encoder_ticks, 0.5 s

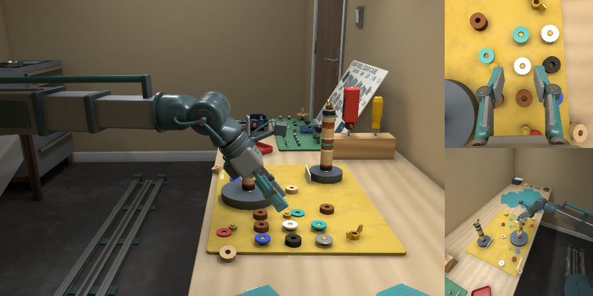R joints 33 91 102 119 10 -55 -16, 753 -411 78, 57 -20 -80, -34 -94 0, 42. Torso joints 554. Base. Camera 448 -1092 424, 25 92 -30, 96 -27 -3
2418,3087,102,119,2158,1418,1868,42,554,0,0,2048

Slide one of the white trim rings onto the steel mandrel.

2419,3072,110,126,2158,1433,1865,42,554,0,0,2048
